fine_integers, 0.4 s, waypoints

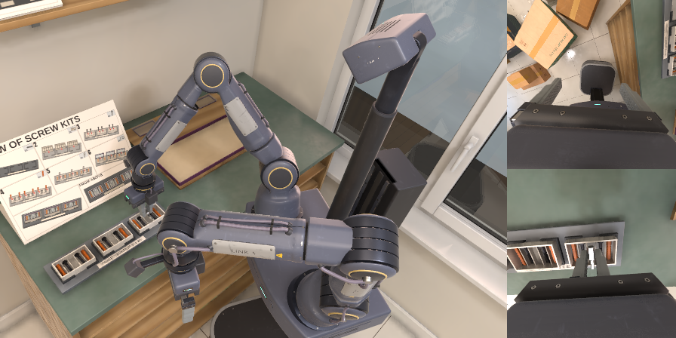R 435 -310 63, 0 0 -100, -91 -42 0, 14. L 429 118 318, 0 0 -100, 0 -100 0, 110. Base. Camera 535 535 1135, -33 -62 -71, -93 34 13
43496,-30967,6278,-26482,16826,24,1422,42947,11790,31840,-31410,-3,28,11000,0,0,0

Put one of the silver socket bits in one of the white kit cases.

43469,-31014,4678,-26484,16830,26,1236,42945,11788,31842,-31415,-2,11,11000,-3,-7,5
